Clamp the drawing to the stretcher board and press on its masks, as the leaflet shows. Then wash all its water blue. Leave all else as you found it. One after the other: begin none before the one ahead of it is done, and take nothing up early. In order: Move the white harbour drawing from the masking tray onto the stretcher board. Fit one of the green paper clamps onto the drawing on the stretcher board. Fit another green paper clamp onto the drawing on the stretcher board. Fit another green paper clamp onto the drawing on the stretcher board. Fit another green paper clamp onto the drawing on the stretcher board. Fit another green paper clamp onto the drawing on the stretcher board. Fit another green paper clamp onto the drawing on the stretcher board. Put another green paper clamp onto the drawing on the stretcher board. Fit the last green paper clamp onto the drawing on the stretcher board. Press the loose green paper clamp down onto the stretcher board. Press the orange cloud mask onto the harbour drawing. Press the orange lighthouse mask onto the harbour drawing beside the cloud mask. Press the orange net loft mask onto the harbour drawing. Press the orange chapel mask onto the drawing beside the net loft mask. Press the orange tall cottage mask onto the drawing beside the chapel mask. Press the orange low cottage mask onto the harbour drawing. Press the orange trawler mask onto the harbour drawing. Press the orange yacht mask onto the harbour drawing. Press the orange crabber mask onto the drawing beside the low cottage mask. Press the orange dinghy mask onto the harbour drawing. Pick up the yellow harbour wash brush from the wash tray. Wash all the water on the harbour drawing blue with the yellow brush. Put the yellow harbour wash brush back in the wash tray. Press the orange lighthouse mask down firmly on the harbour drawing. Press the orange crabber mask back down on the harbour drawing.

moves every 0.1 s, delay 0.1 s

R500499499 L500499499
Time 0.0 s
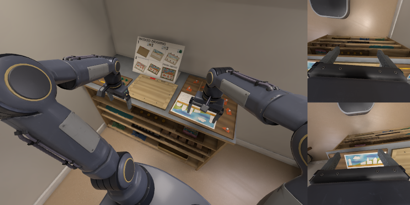C551 R557628333500600500412500548110e563541260 L456631355500600500412500548110e442538286 E529549

R500497499 L500496499
R500490499e500491500 L500490498e500491500
R501481498e500482500 L501482498e500482500
R501475498e500477499 L501475499e500478500
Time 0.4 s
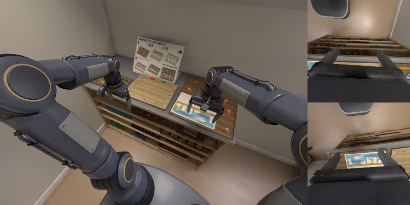C551 R557627333500600500412500548110e563541260 L456630355500600500412500548110e442538285 E529549

R500475498e500478499 L501474499e500479499
R500475499e501479500 L500475499e500479499
R500479499e501480501 L500479498e500480500
R501482499e500480501 L500481499e500480501
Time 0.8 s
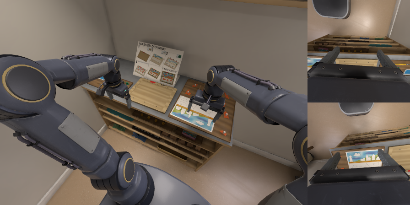C551 R557626333500600500412500548110e563541259 L456629355500600500412500548110e442538285 E529549

R501487498e499481502 L501486499e500481504
hold
hold
R500500499
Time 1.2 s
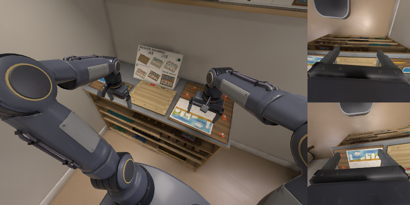C551 R557628333500600500412500548110e563541260 L456631355500600500412500548110e442538286 E529549

hold
hold
E496501
E476505
E446512
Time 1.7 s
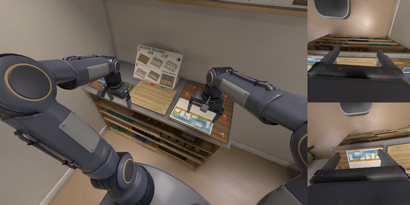C551 R556628333500600500412500548110e563541260 L456630355500600500412500548110e441538286 E529549

L500499498 E417519
E403522
E410521
E438514
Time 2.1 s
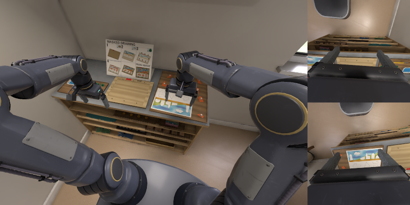C555 R525627345500600500402500522110e552540277 L422629338500600500402500522110e428537268 E512553

hold
hold
hold
hold
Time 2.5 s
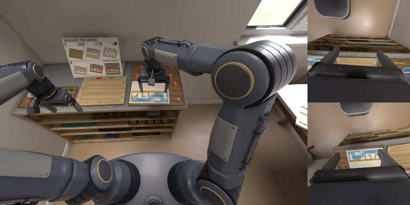C558 R500626349500600500400500501110e540539287 L401628320500600500400500501110e422536252 E500556

hold
hold
R515500497500500500460
R530501495500500500460
R544501493500500500460
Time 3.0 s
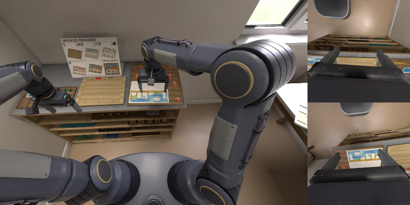C558 R502626348500600500400500500110e542539287 L401628320500600500400500500110e422536252 E500556

R551501492500500500460
R555502492500500500468
R556502492
R554502491500500500500
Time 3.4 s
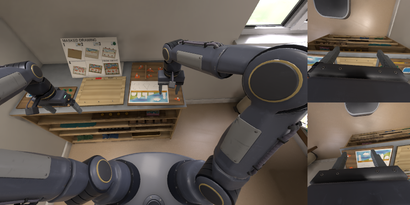C558 R525627345500600500400500500058e557536280 L401628320500600500400500500110e421536252 E500556

R553502491
R554502492
R555502492
R554502492
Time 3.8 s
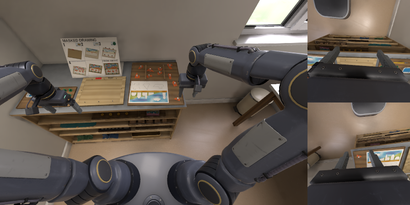C558 R545628342500600500400500500058e565535275 L401628320500600500400500500110e421536252 E500556

R554502492
R554502491
R553502491
R545502493
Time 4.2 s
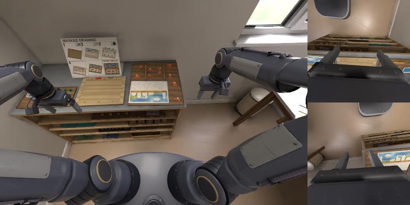C558 R568629339500600500400500500058e572535269 L401628320500600500400500500110e421536252 E500556

R536501495
R520500496
hold
hold
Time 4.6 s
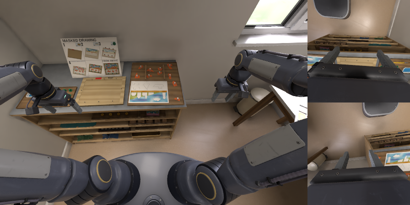C558 R583630337500600500400500500058e575536268 L401628320500600500400500500110e421536252 E500556

hold
hold
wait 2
R500499498
hold
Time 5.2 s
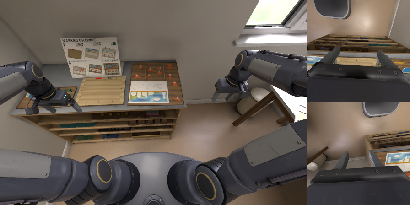C558 R583630337500600500400500500058e575536268 L401628320500600500400500500110e421536252 E500556

hold
hold
B503502501
B512509503
B525519505
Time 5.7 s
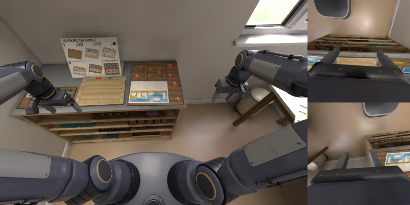C558 R583630337500600500400500500058e575536268 L401628320500600500400500500110e421536253 E500556

B536527507
B542532508
B543532509
R501499499 B539529508
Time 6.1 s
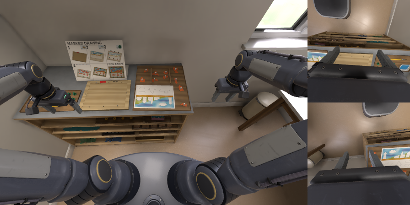C558 R583630337500600500400500500058e575536267 L401628320500600500400500500110e421536252 E500556

B529522506
B519514504
hold
hold
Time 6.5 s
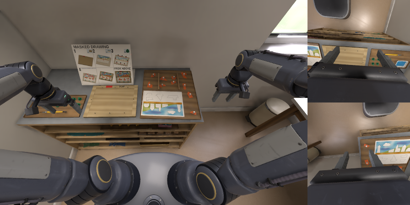C558 R583629336500600500400500500058e576536266 L401628319500600500400500500110e422536250 E500556

R502500498
hold
hold
hold
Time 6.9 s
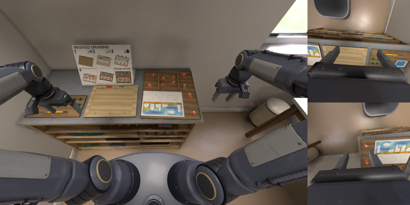C558 R583630337500600500400500500058e575536268 L401628320500600500400500500110e421536252 E500556

hold
hold
hold
hold
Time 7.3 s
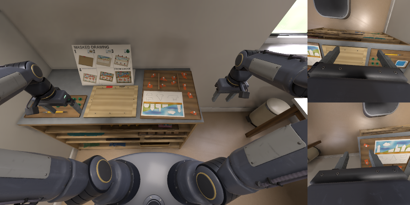C558 R583630337500600500400500500058e575536267 L401628320500600500400500500110e421536252 E500556

R495510508500496500460 L512505502503505503460
R489522517500492500460 L526511506507510507460
R484531525500488500460 L537515509510514509460
R480536530500486500500 L544517511512517511500
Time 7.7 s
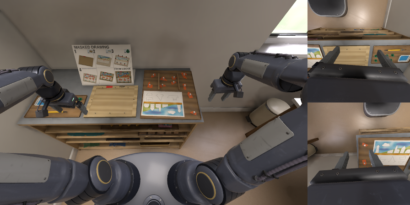C558 R580636342500600500400500492058e573537273 L408631322494600507401493510102e422536251 E500556

R479539533501486500500 L547519512512518512463
R479540533501485500460 L548519512512518512500
R479540533501485500471 L548519512513518511500
R479538532501485500500 L547518511513518511500
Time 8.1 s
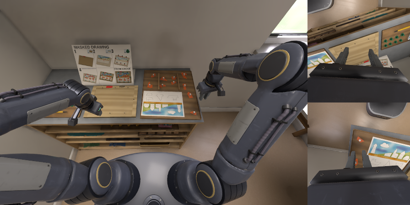C558 R571653356500600499404500471018e568544293 L428640327480594527410472532057e421536251 E500556

R479538532501485500500 L548518511512518511500
R480537532501486500500 L548518512512518511500
R482533528501487500500 L550518513513518511500
R487526521501490500500 L549517513513518511500
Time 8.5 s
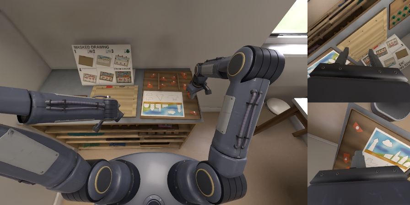C558 R562669370500600500413500451000e564556311 L448648332476584549427451548057e422538270 E500556

R492514512 L550516512513518511500
L551516512513518511500
L553517511514519512500
R500499499500499500500 L551517511513518512500
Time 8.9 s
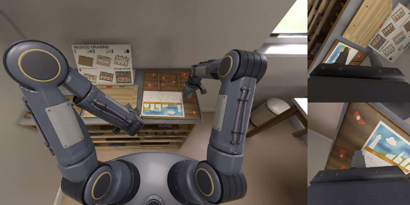C558 R559675375500600500416500445000e562563317 L470655337479569570451431553057e439547300 E500556

R500499499 L551517511513519512500
L550517511512518511500
L551517510512518511500
L550517509512518511500
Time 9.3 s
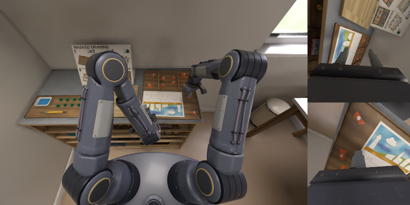C558 R559675375500600500417500445000e562563317 L495664343491549587482414547057e473566317 E500556

L543514507511516510500
L534511506508512508500
L518506503505507505500
L505502501
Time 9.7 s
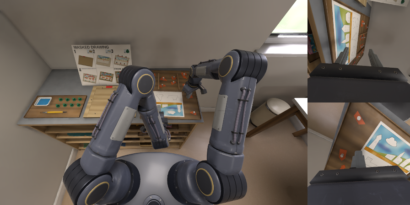C558 R559675375500600500417500445000e562562317 L509669346502538593500407538057e487575316 E500556

hold
hold
L499499499
hold
L499499499
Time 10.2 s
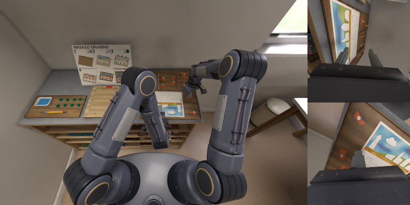C558 R559675375500600500417500445000e562563317 L510669346503537593501407537057e488576316 E500556

L498498498
hold
L499499499
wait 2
R499510499 L499509501
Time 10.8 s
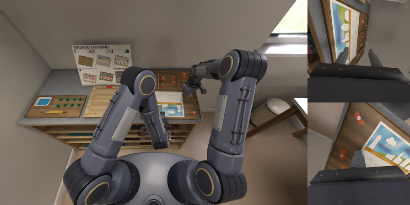C558 R559675375500600500417500445000e562563317 L509669346503537593501407537057e488575316 E500556

R499522498 L499518502
R499532498 L500523504500499500500
R499534498 L500522503
R499528499 L499519502
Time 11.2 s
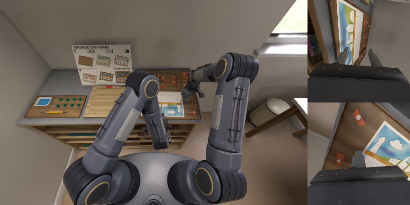C558 R559687374500600500417500445000e561569322 L510678347502537593501407537057e492584318 E500556

R499520499500499501500 L499515501
R499512499 L499510500
R499507498 L499507499
R499504499 L499506499
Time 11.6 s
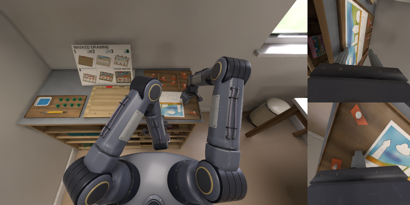C558 R559694374499600500417499444000e562574325 L509683348502537593501407537057e493589319 E500556

R500503499 L499505499
hold
R500503499
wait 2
R500502499 L500504500
R499502499 L500505500
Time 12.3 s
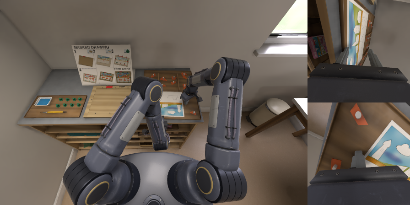C558 R559694375500600500417500444000e562574325 L510683348502536593501407536056e494590320 E500556

R496501499 L500506500
R492501499 L499507500
R488501499500500500500
R487501499
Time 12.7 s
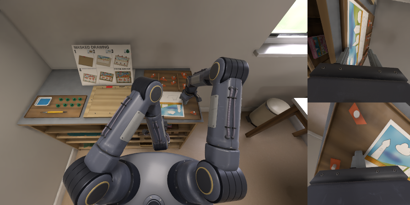C558 R557694375500600500417500444000e560574326 L509684348502536593501407536054e494591320 E500556

R489502500
R487502500
R486501499
R485502499
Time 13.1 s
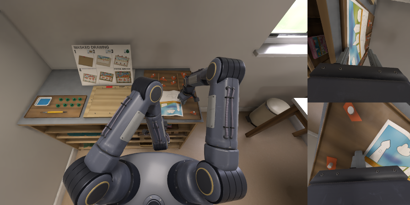C558 R554694375501600500417500444000e558574326 L509684349502536593501407536054e494591320 E500556

R486501500
R486501500
R487501500
R486501499
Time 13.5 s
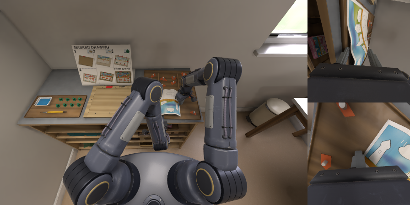C558 R550694375500600500417500444000e555574326 L509684349502536593501407536054e494591320 E500556

R486501499
R489501499
R493501500
hold
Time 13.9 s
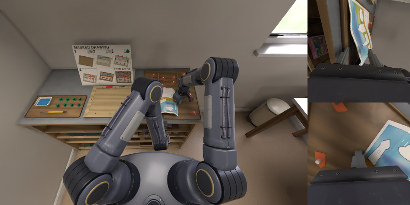C558 R546694375500600500417500444000e554574326 L510684348502536593501407536054e494590320 E500556

hold
hold
L499501500
L499496500
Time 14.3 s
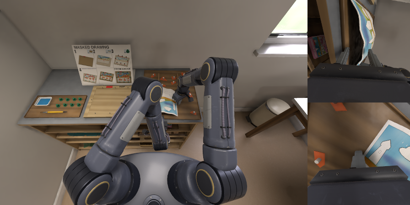C558 R546694375500600500417500444000e553574326 L509683348502536593501407536056e494590320 E500556

L499492501
L500489503
L500493507
L499498510
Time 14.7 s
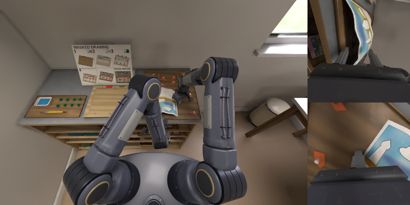C558 R546694374500600500417500444000e553574326 L510680349502537593501407537057e492587319 E500556

L499500513
L500501512
L500501507
hold
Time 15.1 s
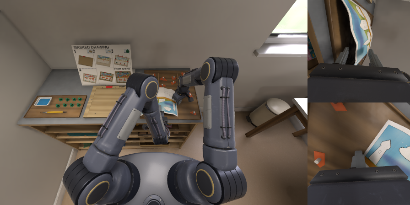C558 R546694374500600500417500444000e553574326 L510681355502537593501407537057e490586320 E500556

hold
L499499499500500500460
L499499499500500500460
L499500499500500500460
hold
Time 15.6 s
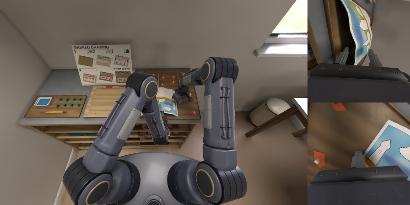C558 R546694374500600500417500444000e553574326 L510681355502537593501407537057e490586320 E500556

L499500500500500500460
L499499500500500500460
hold
L500500499
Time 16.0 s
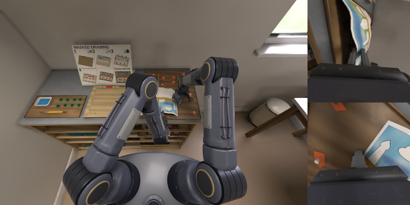C558 R546694374500600500417500444000e553574326 L509681355502537593501407537001e490586320 E500556

hold
hold
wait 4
L499500499
hold
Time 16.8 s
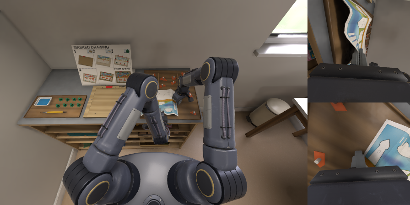C558 R546694374500600500417500444000e553574326 L510681355502537593501407537001e490586320 E500556

hold
R501491499
R504480499500500500530
R508472497
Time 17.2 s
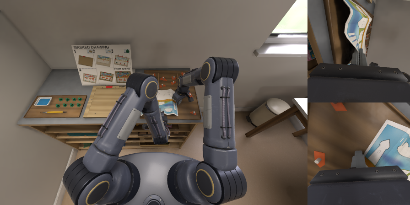C558 R546692374500600500417500444000e554571324 L510681355502537593501407537001e490586320 E500556

R511469494500501500500 L501499499
R515466487500505500500 L505494500497500499500e492493501
R519463481500510500500 L509489501494499499500
R522462476500512500500 L510485502493499500500
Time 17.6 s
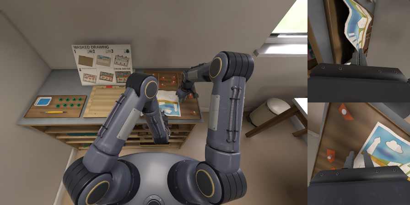C558 R551680372500600500415500447030e557564318 L511680355502539592501408539001e489585320 E500556

R523462473500512500500 L510484504492500500500
R523462472500512500500 L508479506489500500500
R523463473500512500500e508474466 L505474508485499501500
R523463474499512500500 L502470510482499501500
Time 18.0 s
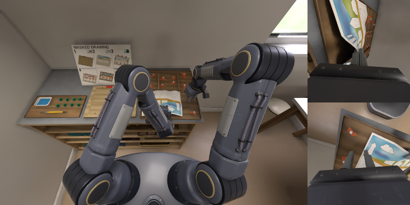C558 R560664361500600501407500462030e563550304 L515673357502551586501414551001e481573318 E500556

R523462473499512500500 L500468511481500500500
R523462473500512499500 L499469512481500500500
R523462472500512499500 L500470513481500500500
R523462473499512500500 L500471514481500500500
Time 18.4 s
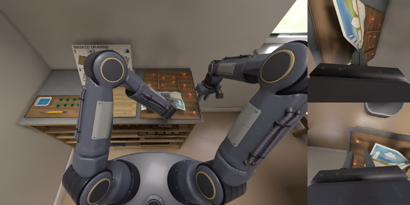C558 R570648350500600501402500479030e567541288 L516661362500572570501430572001e466559313 E500556

R522464474499512500500 L500473514481500500500
R520468477500511500500 L499473516480500500500
R515476482500508500500 L499474516480501500500
R508486490 L500476518480501500500e489520519
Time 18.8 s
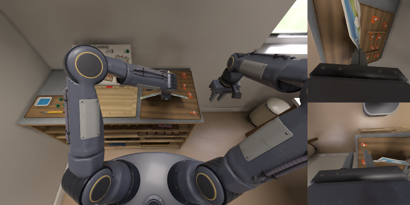C558 R581632339499600501400499498030e573536269 L516647370500590543501457590001e453558315 E500556

R502495496499501499500 L500478519480501500500
L499478521480500500500
L500478521482500500500
L500480518485500500500
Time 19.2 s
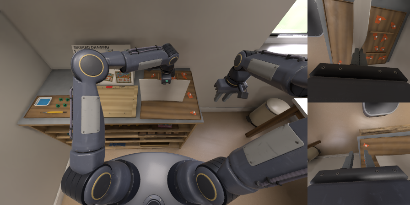C558 R582630337500600500400500500030e574536267 L516638378500599515501485599001e456569322 E500556

L499484514487500500500
R499499499 L499491506
L499496502498500500500
hold
